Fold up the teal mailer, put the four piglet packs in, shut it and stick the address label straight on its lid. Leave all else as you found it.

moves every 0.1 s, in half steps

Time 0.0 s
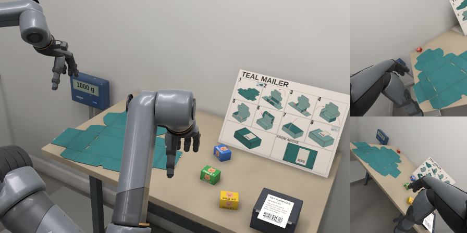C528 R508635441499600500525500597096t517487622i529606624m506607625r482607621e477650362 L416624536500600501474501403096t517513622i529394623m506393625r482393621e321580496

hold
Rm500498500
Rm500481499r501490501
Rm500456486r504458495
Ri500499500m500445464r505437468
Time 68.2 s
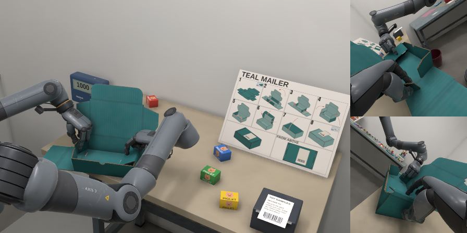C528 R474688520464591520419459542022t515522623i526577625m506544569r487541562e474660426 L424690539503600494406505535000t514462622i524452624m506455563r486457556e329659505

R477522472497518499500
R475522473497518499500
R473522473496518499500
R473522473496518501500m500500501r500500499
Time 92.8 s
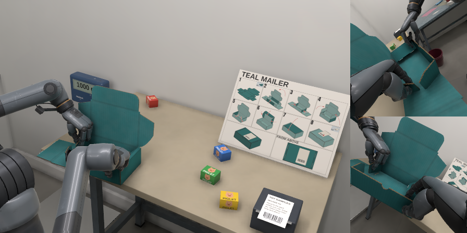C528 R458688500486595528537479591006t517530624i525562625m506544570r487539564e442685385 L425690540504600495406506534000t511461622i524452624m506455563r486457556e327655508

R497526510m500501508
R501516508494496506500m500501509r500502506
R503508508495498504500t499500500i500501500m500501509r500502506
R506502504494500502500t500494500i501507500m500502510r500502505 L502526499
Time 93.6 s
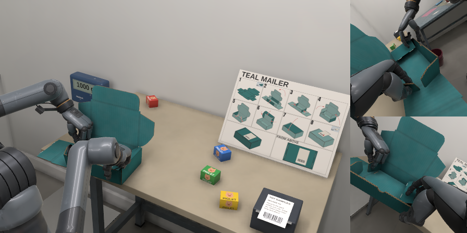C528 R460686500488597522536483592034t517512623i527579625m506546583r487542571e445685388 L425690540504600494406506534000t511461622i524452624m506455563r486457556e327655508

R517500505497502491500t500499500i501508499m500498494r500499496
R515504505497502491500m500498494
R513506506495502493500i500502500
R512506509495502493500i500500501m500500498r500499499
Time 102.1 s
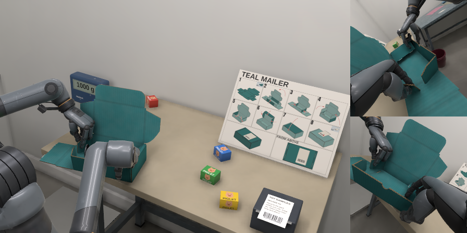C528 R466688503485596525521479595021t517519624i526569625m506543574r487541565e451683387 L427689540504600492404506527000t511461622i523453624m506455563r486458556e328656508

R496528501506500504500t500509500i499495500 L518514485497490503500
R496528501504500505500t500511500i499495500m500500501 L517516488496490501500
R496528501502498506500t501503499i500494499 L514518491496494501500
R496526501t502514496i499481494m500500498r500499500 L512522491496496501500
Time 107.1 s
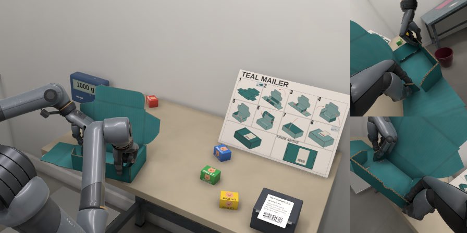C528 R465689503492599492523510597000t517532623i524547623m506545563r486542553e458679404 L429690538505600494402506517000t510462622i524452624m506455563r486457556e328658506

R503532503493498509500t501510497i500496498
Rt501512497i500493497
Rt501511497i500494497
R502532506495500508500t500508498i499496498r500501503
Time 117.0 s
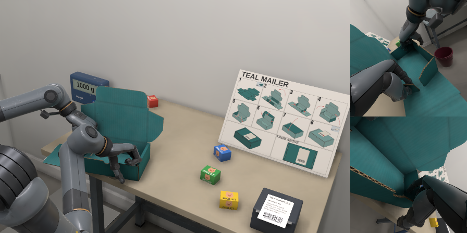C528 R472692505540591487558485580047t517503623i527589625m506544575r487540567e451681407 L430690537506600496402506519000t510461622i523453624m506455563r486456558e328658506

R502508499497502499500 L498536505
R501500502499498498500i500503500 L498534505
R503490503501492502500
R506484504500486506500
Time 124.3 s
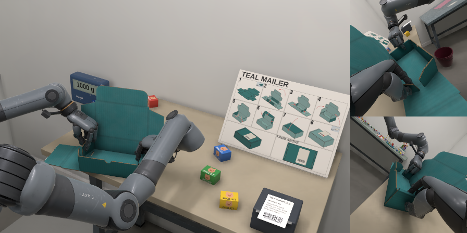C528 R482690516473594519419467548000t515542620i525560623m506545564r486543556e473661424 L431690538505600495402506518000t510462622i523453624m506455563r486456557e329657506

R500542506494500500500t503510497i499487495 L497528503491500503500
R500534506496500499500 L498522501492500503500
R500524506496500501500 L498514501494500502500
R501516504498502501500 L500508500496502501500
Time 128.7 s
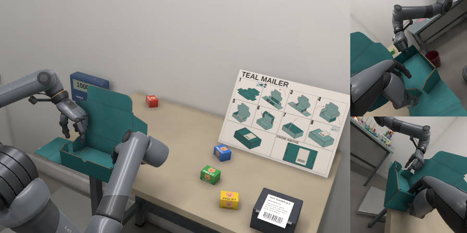C528 R464690507481593530438465570000t514540621i525559624m506545564r486543556e458679401 L420680540507600497408508539033t517487624i527419625m506456577r487460566e324653509

Rt504510496 L487452481506466487500
Rt504510496 L468462475503460484500t500501500
L442476470496454478500
Rt504511496i499496498m500499501 L419488465492450471500
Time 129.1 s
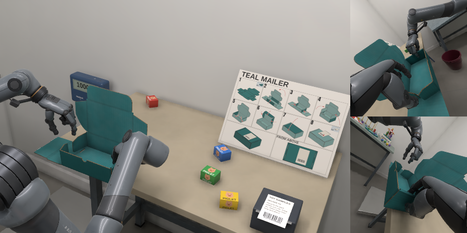C528 R464690507481593530438465570000t514540621i525560624m506545564r486543556e458679401 L413672535519598502403518513034t517488624i527419625m506457575r487460566e306657501

L409504467491456469500
L415520475493464469500
Ri500495498 L421538488497474469500
L427552499501482468500
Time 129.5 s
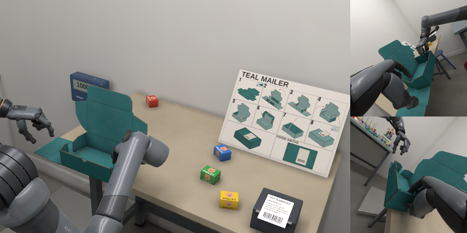C528 R464690507481593530438465570000t514540621i525559623m506545564r486543556e458679401 L393676529544590507412544484034t517489624i527419625m506457575r487460566e284664474

L429562504505488466500e463516379
Rt505511496 L433568509506490468500e482516392
L458566519504494475500
Rt505512496m500499500 L491560533502498482500
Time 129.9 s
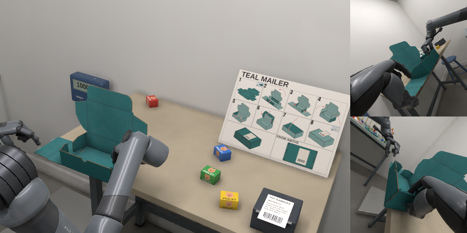C528 R464690507481593530438465570000t514540621i525559623m506545564r486543556e458679401 L382688530560579514424562481034t517489624i527419625m506457575r487460566e280668452

Ri500494498 L519548540502502489500
L533536537502504495500
L537520531
L539506524
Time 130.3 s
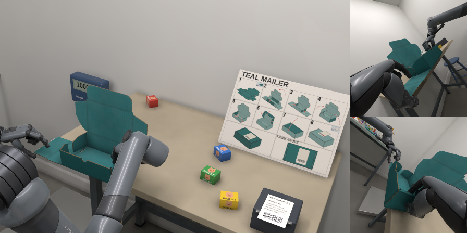C528 R464690507481593530438465570000t514540621i525559623m506545563r486543556e458679401 L387695538565575514427566483034t517489624i527419625m506457575r487460566e287673458

L528488518
Rt505513496m500498500 L512472510
L506460504
Ri500493498 L506454504
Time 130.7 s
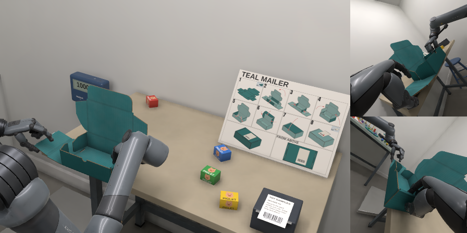C528 R464690507481594530438465570000t514540622i525559623m506545564r486543556e458679401 L391689539565575514427566483035t517489624i527419625m506457575r487460566e287672461

Rt505513495 L510448505t500499500
L516444503
L513460502
L507484502t499498499
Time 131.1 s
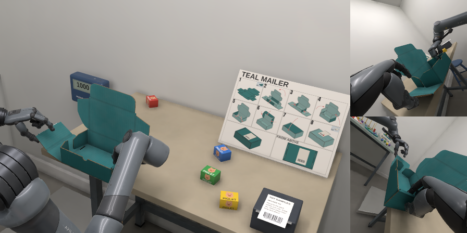C528 R464690507481593530438465570000t514541622i525559623m506544563r486543556e458679401 L393678539565575514427566484036t517490624i527419625m506457575r487460566e286670465

Rt504513494
Lt500497500
Rm500499501 Lt500497500
Ri499492497 L505498502498500501500
Rm500500501 L512490498t501496500
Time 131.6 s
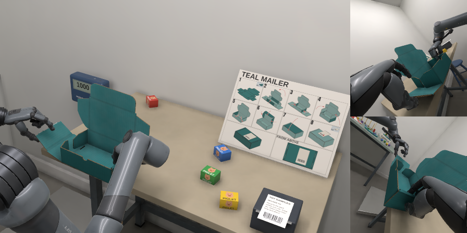C528 R464690507481593530438465570000t514540621i525559623m506544563r486543556e458679401 L393677539565575514427566483035t516490623i527419625m506457575r487460566e286670465

L519484495
Rt504514494 L523484494
L523486494
L523490494
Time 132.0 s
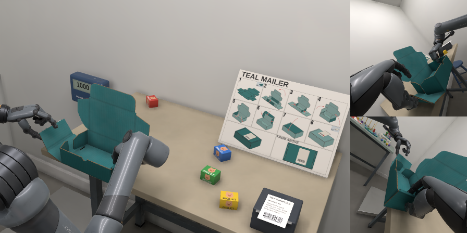C528 R464690507481593530438464570000t514540621i525559623m506545563r486543556e458679401 L397674537565575513427566483035t516489623i527419625m506457575r487460566e287670467

L525492493
Rm500500502 L526494491t502495500
L519498495t502495501
hold
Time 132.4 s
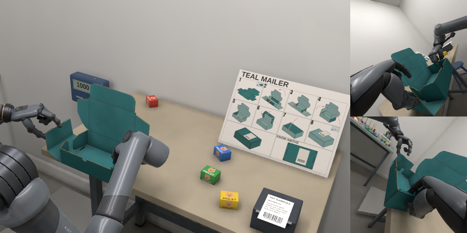C528 R464690507481593530438464570000t514541621i525559623m506545563r486543556e458679401 L402671534565575513427566483034t516489623i527419625m506457575r487460566e288671468

Rt504514494i499492496
Lt502496500
Lt502497500
hold
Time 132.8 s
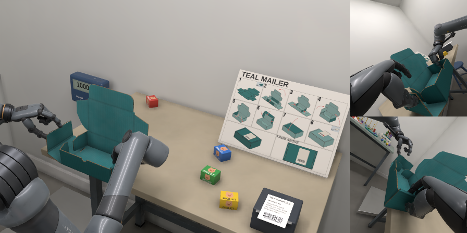C528 R464690507481593530438465570000t514541621i525559623m506546563r486543556e458679401 L402671534565575513427566483033t517487624i527419625m506457575r487460566e288671468

Ri499491497
Rt505514495 L501504504
Rm500498502 L485512512t502498499
L466520523499502503500
L455530529498506505500t501499499
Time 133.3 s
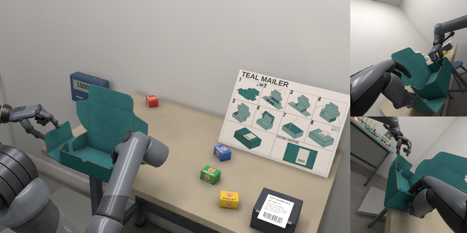C528 R464690507481593530438465570000t514541621i525559623m506545564r486543556e458679401 L398673536564575513426566484032t518486623i527419625m506457575r487460566e286670467

L456536531498512511500t501500500
Ri499490497 L461526533495524523500t500501500
Rm500498501 L469506537496536536500
Ri499490496 L495492534500540540500t499501500
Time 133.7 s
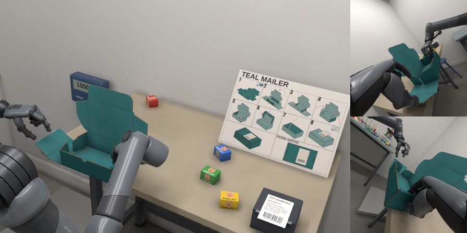C528 R463690507481593530438465570000t514541621i525559623m506545564r486543556e458679401 L388678542553585501415553496033t518487623i527419625m506457575r487460566e285663477

Rm500499500 L522484526502542542500t499502500
Rt505514495m500499500 L537482519505542543500
L540480517506540540500
L526488514503524526500
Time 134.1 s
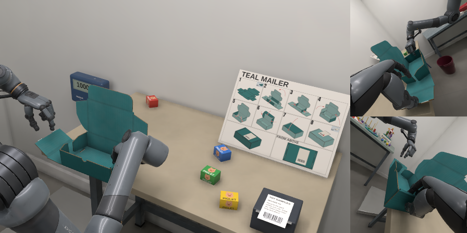C528 R463690507481594530438465570000t514541621i525559623m506545564r486543556e458679401 L393674545523597493407524526034t517488623i527419625m506457575r487460566e297652500

L511496507501508508500
hold
L501504504500500500500
Ri499490496 L504504505
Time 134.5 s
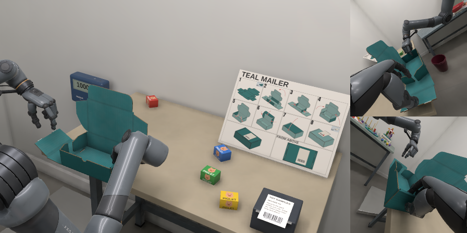C528 R463690507481594530438465570000t514541621i525559623m506545564r486543556e458679401 L394673545519598492407521529034t517489623i527419625m506457575r487460566e299650502

hold
Lt499503501i500496501m500500504r500500501
Rt505513495 Lt499510501i501489501m500496520r500501513
Lt500518500i502481500m500474541r500489539
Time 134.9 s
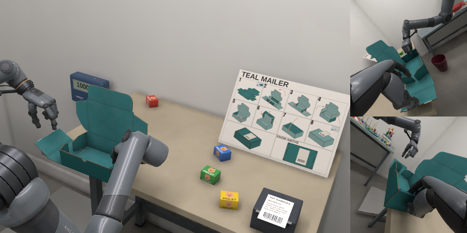C528 R463690507481594530438465570000t514541621i525559623m506545564r486543556e458679401 L394673545519598493407520529041t517493624i527414626m506457582r487461570e299650503

Rm500498500 Lt500520498i502481498m500451542r497453552
Li501489498m500443526r495436538
Ri499490495 Lt500507498i501494498m500466508r496453515
Lm500482500r498475500
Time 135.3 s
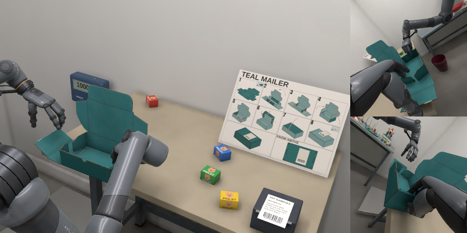C528 R463690507481594530438465570000t514540621i525559623m506545564r486543556e458679401 L394673545519598493407520529096t517512622i529396624m506401625r483404623e299650503

Rm500499499 Lm500492500r499489498
hold
Lm500498500
Rt505513494
Ri499489496m500498500
hold
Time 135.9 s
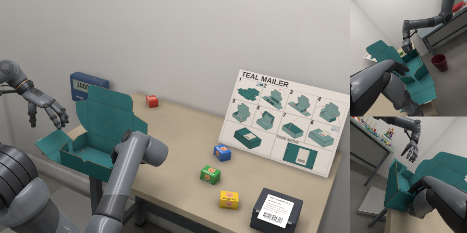C528 R463690507481594530438465570000t514540621i525558623m506545563r486543556e458679401 L394673545519598493407520529096t517513622i529394623m506393624r482393621e299650503

hold
Rt505514495m500498500
Ri499490496
hold
hold
Rm500498500
Rt505515495
hold
hold
hold
Rm500498500
hold
hold
hold
hold
hold
Ri499490497
hold
hold
Rt505515494i499490496
hold
hold
hold
Rt506515494
hold
Ri499490495m500499500
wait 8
Rt505515493
hold
hold
hold
Rm500498500
hold
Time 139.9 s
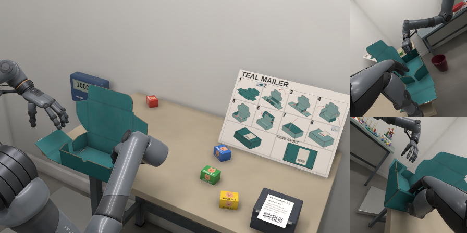C528 R463690507481594530438465570000t514540621i525559623m506545563r486543556e458679401 L394673545519598493407520529096t517513622i529394623m506393624r482393621e299650503

L501508504499500496500t500490502i499509502m500504500r500505500
Rt505515494 L495518508495500485500t500484502i499515502m500510500r501510500
L489528510491498476500t500483501i499515501m500512500r501512500
L487532511490498472500t500488500i499511500m500512500r501512500
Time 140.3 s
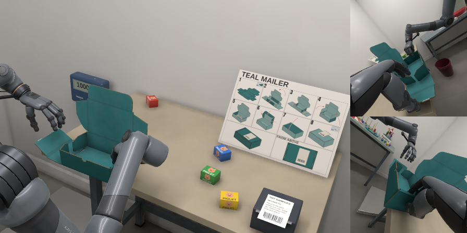C528 R463690507481594530438465570000t514540621i525559623m506545563r486543556e458679401 L393677546532594489410534528073t517496624i528409625m506404624r483405621e297654499

Ri499490496 L487532511490500472500t500496500i500503500m500512500r501511500
L491532510490500472500t500498500i500504500m500505500r500505500
L496532508491498474500m500505500r500504500
Rt505515495 L506524504493498479500t500494500i500501500m500499500
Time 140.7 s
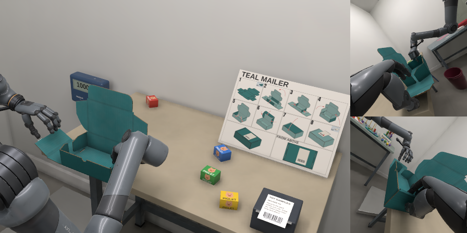C528 R463690507481594530438465570000t514540621i525559623m506545563r486543556e458679401 L391683547550585483419553524063t517493624i527414625m506413624r484413621e298661493

L513516500495500485500t500499500m500501500r500501500
L516512496496500489500i500501500m500501500
L516512496497500492500i500501500
L518508498
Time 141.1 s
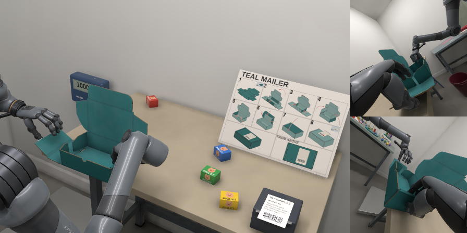C528 R463690507481594530438465570000t514540622i525559623m506545563r486543556e458679401 L394684546557580481423560523062t517492624i527414625m506413624r484414621e300664491

L518504498501500502500
L518502496502500506500
L516502496502500510500
L514506497504500516500
